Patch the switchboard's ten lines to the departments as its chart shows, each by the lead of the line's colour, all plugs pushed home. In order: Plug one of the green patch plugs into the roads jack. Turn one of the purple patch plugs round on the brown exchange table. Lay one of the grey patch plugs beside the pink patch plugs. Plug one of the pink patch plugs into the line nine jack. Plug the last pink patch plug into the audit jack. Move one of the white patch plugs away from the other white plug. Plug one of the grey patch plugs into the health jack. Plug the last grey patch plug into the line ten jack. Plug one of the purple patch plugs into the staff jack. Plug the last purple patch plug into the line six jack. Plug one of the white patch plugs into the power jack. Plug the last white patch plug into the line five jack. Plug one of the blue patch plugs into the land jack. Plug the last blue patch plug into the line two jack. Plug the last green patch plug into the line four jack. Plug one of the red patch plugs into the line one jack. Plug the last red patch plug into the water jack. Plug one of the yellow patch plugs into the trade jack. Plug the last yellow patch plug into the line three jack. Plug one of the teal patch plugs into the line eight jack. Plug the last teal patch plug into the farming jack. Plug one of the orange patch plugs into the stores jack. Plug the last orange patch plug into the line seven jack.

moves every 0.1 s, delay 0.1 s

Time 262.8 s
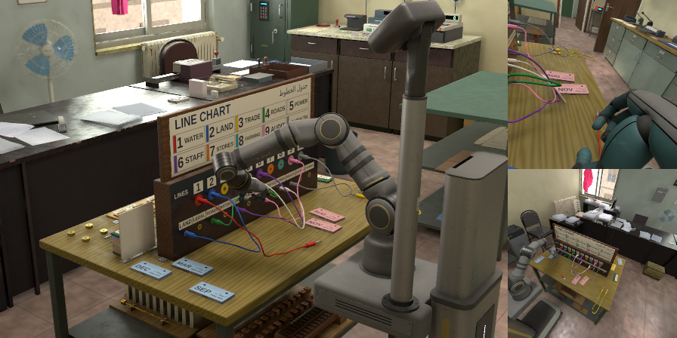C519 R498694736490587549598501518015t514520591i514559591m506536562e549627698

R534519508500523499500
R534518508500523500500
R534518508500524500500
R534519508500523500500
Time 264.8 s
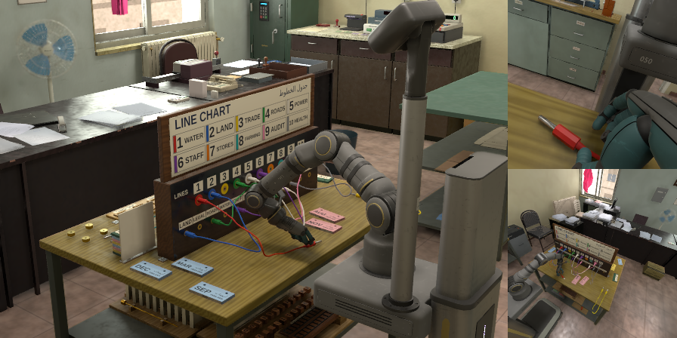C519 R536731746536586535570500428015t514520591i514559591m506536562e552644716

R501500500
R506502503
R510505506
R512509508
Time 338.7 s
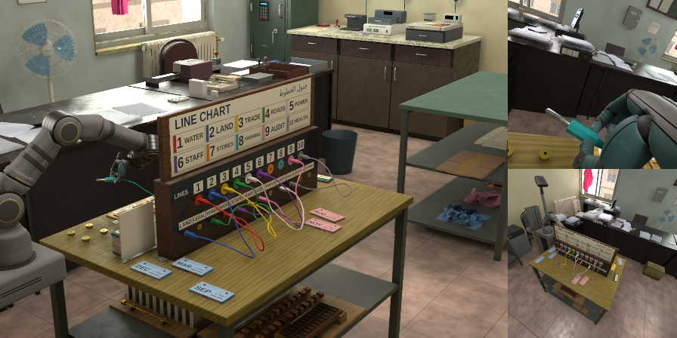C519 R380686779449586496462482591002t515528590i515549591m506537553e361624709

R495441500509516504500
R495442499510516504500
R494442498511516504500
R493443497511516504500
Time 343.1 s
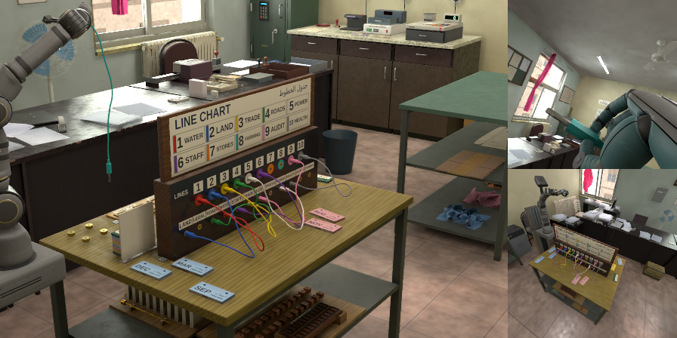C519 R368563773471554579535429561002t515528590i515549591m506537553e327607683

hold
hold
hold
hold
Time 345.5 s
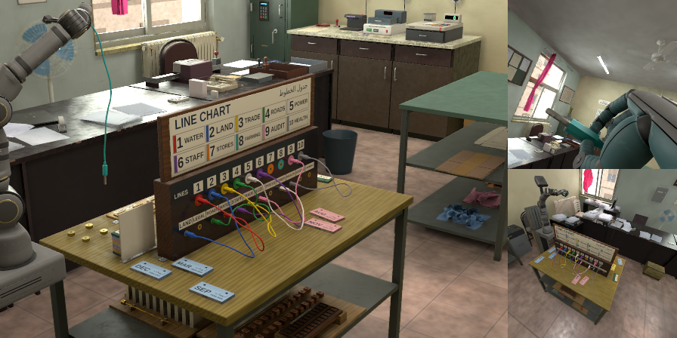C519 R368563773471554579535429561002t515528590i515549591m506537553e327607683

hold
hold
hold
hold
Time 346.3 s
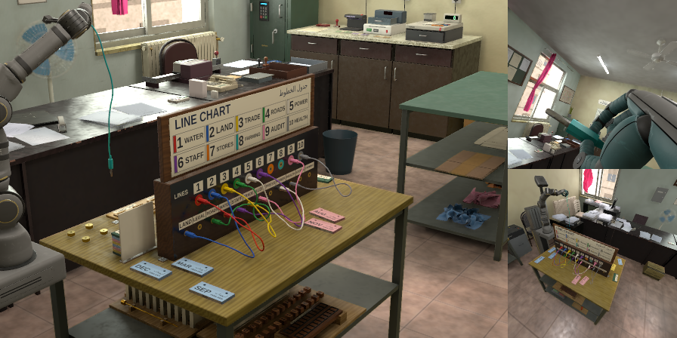C519 R368563773471554579535429561002t515528590i515549591m506537553e327607683

hold
hold
hold
hold
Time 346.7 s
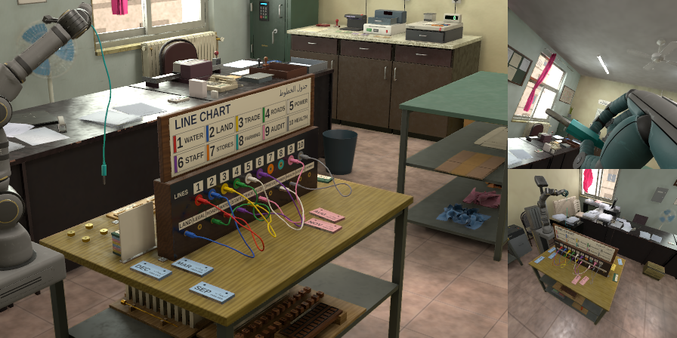C519 R368563773471554579535429561002t515528590i515549591m506537553e327607683

hold
hold
B499499501
B497495504
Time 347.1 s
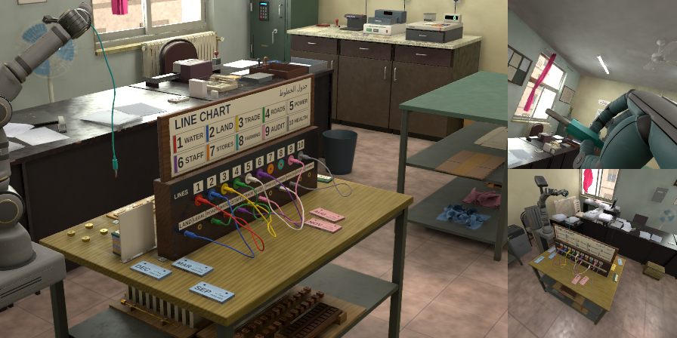C519 R368563773471554579535429561002t515528590i515549591m506537553e327607683

B494490507
B492485511
B489480514
B486475518
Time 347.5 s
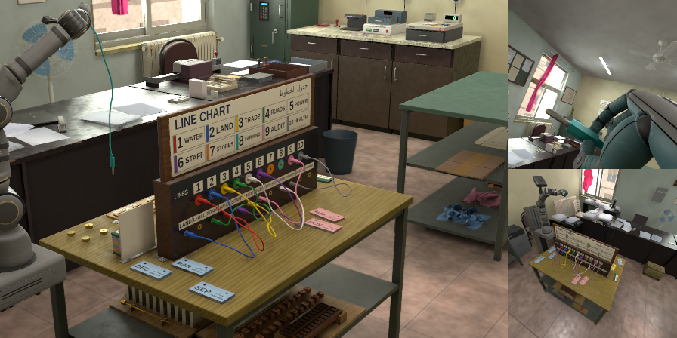C519 R367563770469554578534429562002t515528590i515549591m506537553e330607678

B484471521
B482466524
B479462527
B477458530
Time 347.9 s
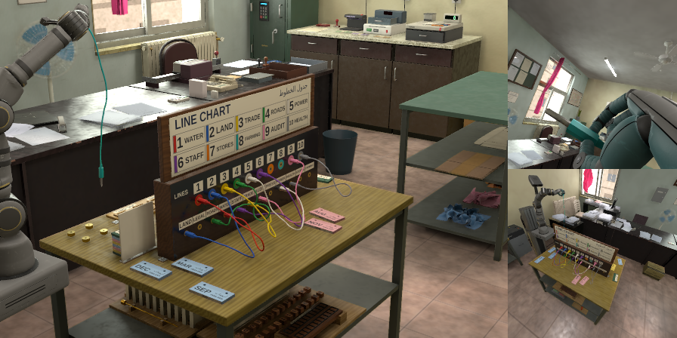C519 R367563760464554576530429564002t515528590i515549591m506537553e335607664

B475454533
B473450536
B472446538
B470443540
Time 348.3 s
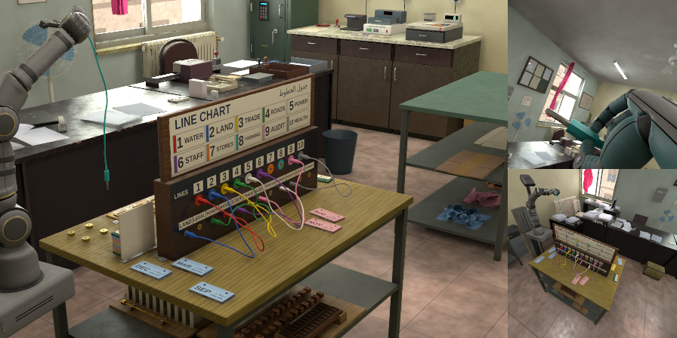C519 R367563744457554572524429567002t515528590i515549591m506537553e346607646

B469441543
B467438545
B467436546
B466434547
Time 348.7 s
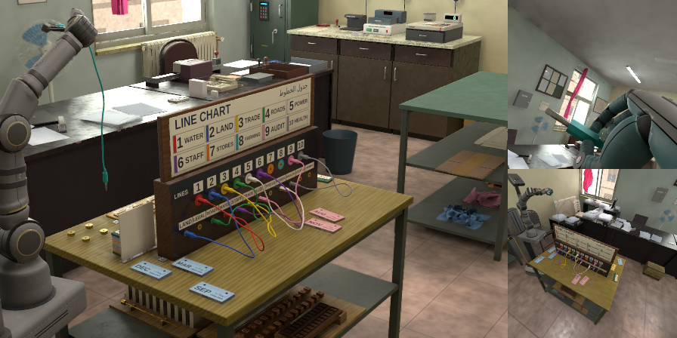C519 R370563725448554566515429569002t515528590i515549591m506537553e361607624

B465432548
B464431549
B464430549
B464430550
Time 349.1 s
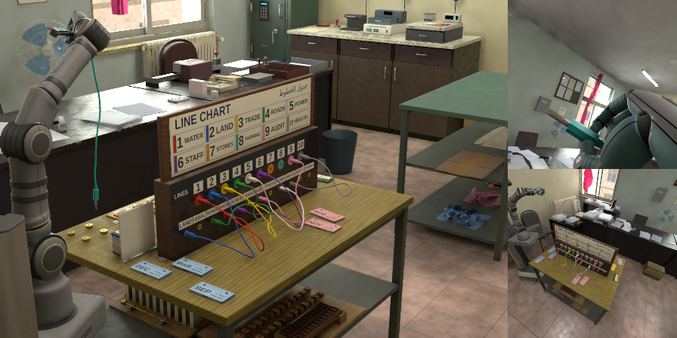C519 R376563703440554559506429571002t515528590i515549591m506537553e381607602

B464430550
B464431550
B464431549
B464432548
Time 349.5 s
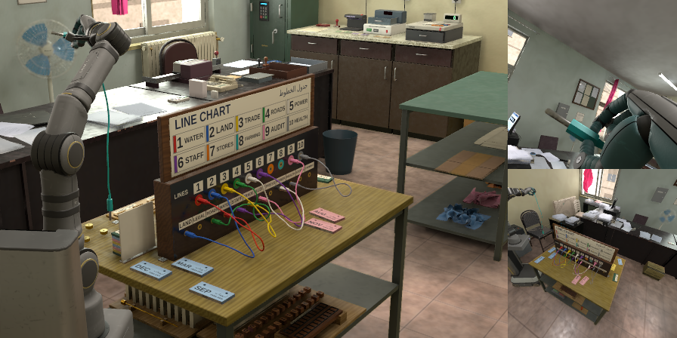C519 R385563683432554550495429571002t515528590i515549591m506537553e405607583

B465433547
B466435546
B467437545
B469440543
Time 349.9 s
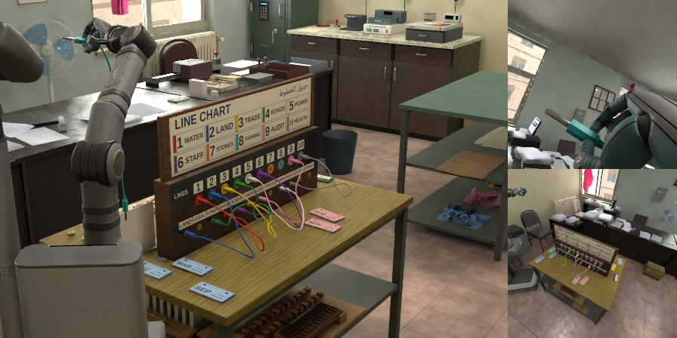C519 R397563664426554540486429569002t515528590i515549591m506537553e429607568

B470442541
B471445539
B473449537
B475453534
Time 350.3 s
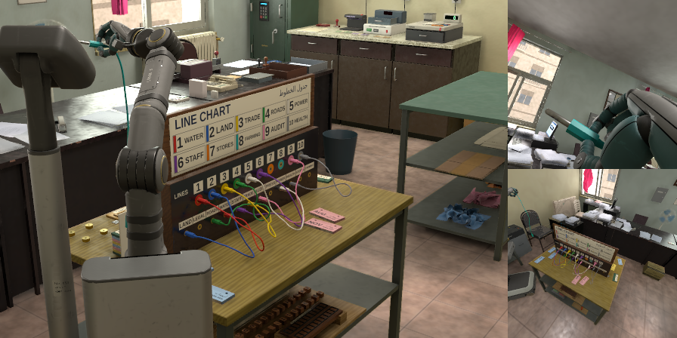C519 R409563650422554531478429567002t515528590i515549591m506537553e451607559

B477457531
B478460529
B481465526
B483469522
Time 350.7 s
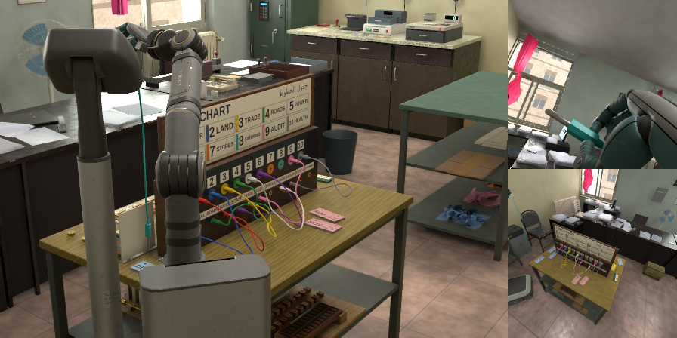C519 R419563640419554524472429565002t515528590i515549591m506537553e468607553

B486474519
B488478516
B490483512
B493488508
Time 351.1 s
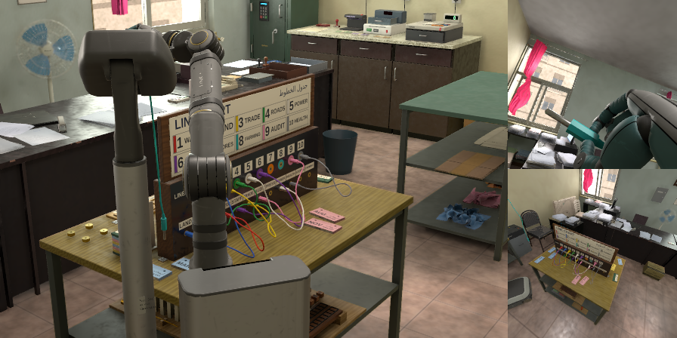C519 R425563635418554520469429564002t515528590i515549591m506537553e478607551

B496494505
B499497502
B501497501
B502493502
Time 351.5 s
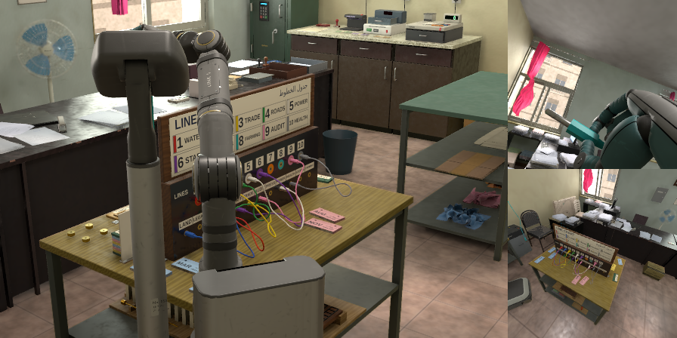C519 R426563633418554519468429563002t515528590i515549591m506537553e480607550

B503488503
B504483505
B505478506
B506474508
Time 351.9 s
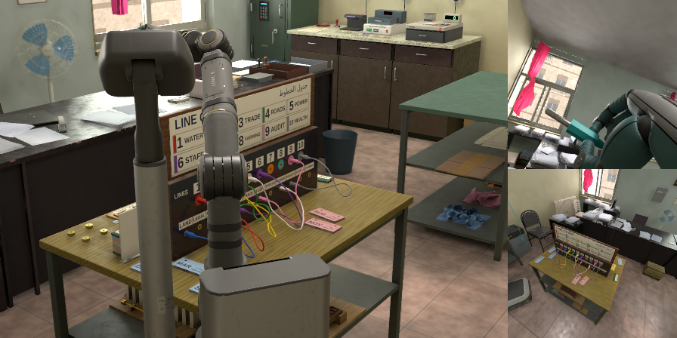C519 R430563636418554518467429563002t515528590i515549591m506537553e485607554

B507470509
B508466510
B509461511
B510457513
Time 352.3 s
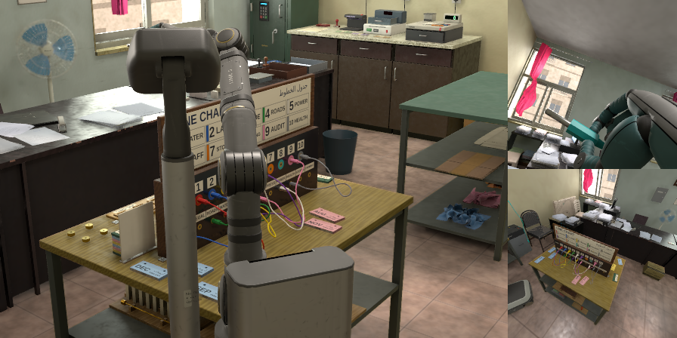C519 R438563641417554516466429562002t515528590i515549591m506537553e497607562

B511454514
B512451515
B513447516
B514443517
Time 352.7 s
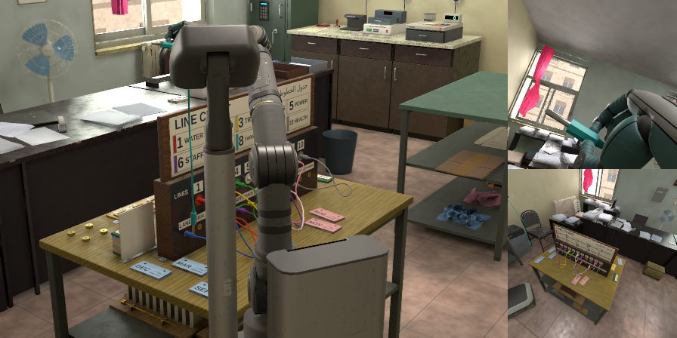C519 R450563650417554512463429560002t515528590i515549591m506537553e513607573

B515440518
B516437518
B516435519
B517432520
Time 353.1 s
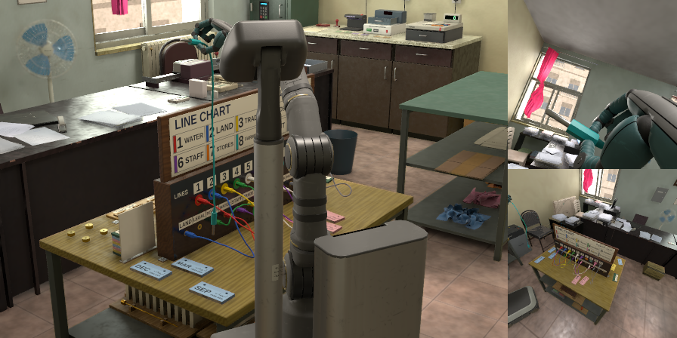C519 R466563663416554508460429559002t515528590i515549591m506537553e532607590

B518430521
B518428521
B518427522
B519425522
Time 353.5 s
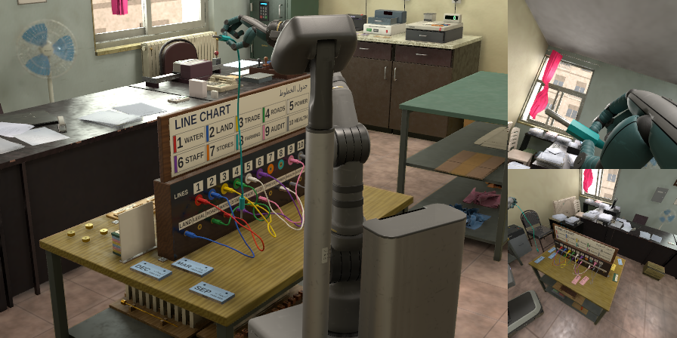C519 R483563678416554503457429556002t515528590i515549591m506537553e554607609

B519424523
B519423523
B519423523
B520423523
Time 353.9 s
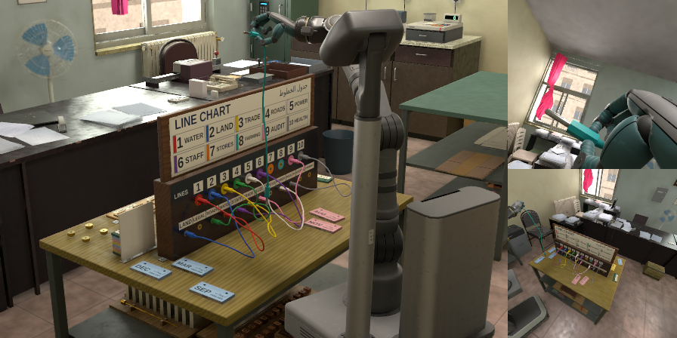C519 R500563696416554497453429553002t515528590i515549591m506537553e576607632

B520423523
B520423523
B519423523
B519424523
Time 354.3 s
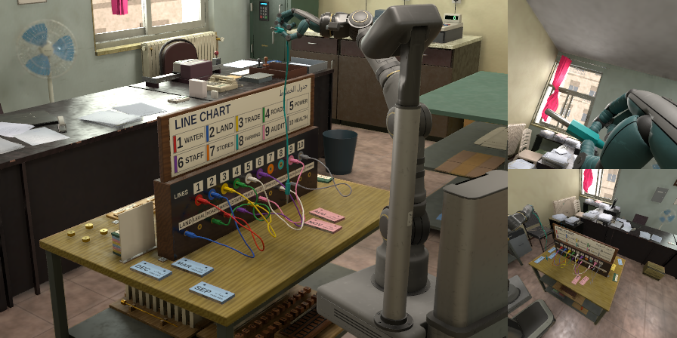C519 R517563715416554492450429550002t515528590i515549591m506537553e596607656

B519425522
B519426522
B518428521
B517430521
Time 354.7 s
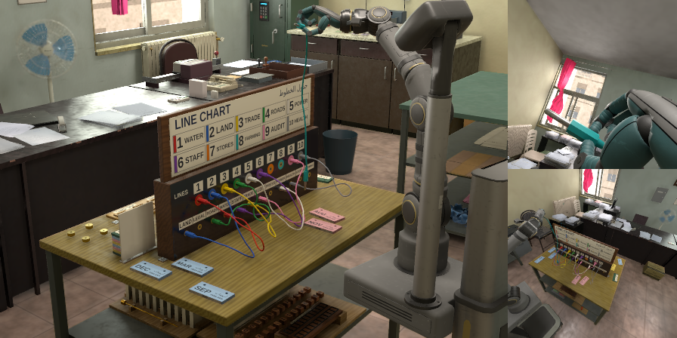C519 R531563735417554487447429547002t515528590i515549591m506537553e614607681

B517432520
B516434520
B515437519
B515440518
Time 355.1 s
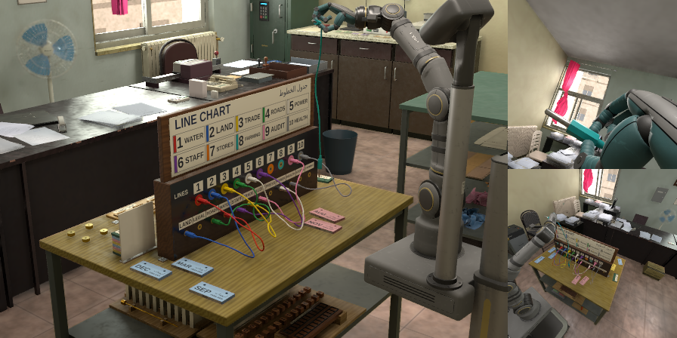C519 R543563753418554482444429544002t515528590i515549591m506537553e629607703

B514443517
B513446516
B512450515
B512453514
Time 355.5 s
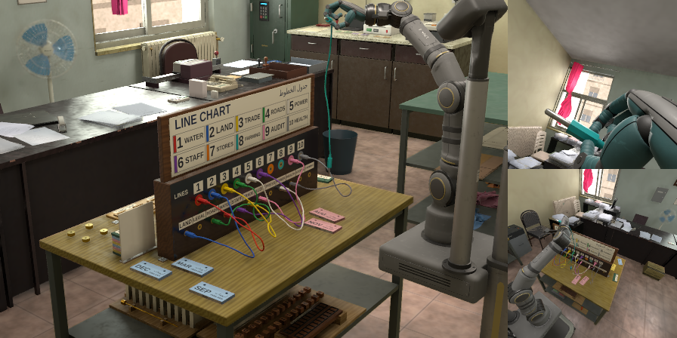C519 R553563769419554478442429541002t515528590i515549591m506537553e640607723

B511457513
B509461511
B508465510
B507469509
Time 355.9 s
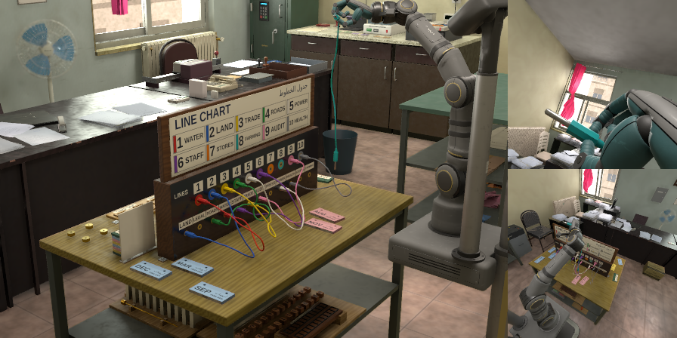C519 R559563781420554475441429539002t515528590i515549591m506537553e648607737

B507474508
B505478507
B504482505
B503487504
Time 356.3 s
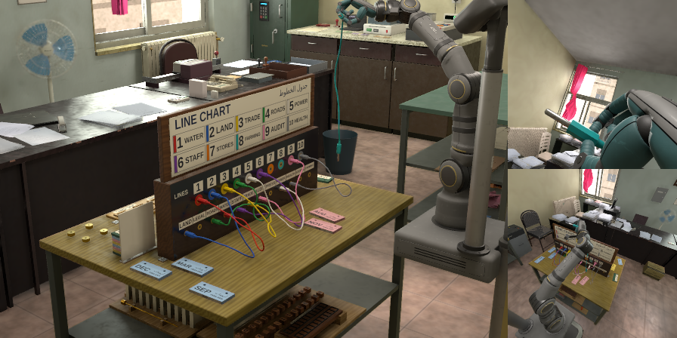C519 R562563788420554473440429537002t515528590i515549591m506537553e652607746

B502492502
hold
hold
hold
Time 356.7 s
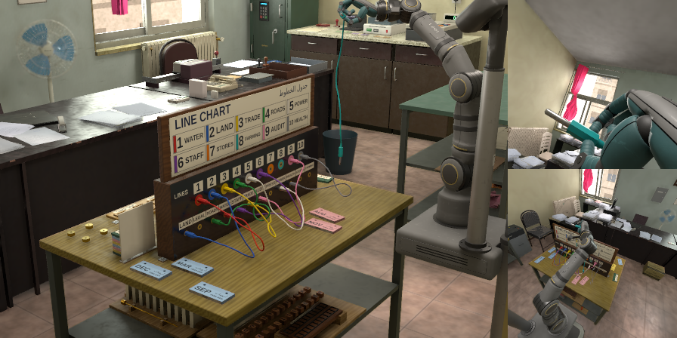C519 R564563791420554473440429537002t515528590i515549591m506537553e653607748

Rt505525483
hold
hold
hold
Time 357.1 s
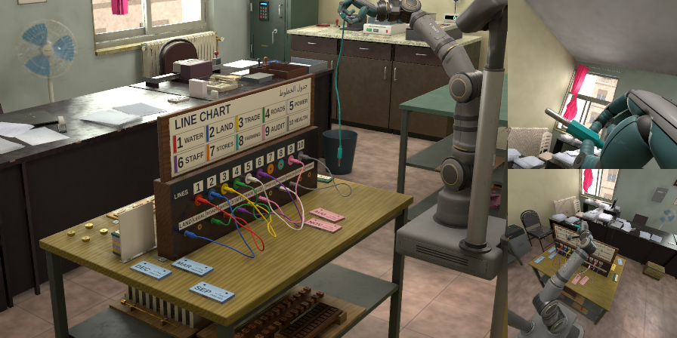C519 R564563790420554473440429537002t516528590i515548591m506537553e653607748

R501502505
R503505511
R505509520
R507513528499500500500
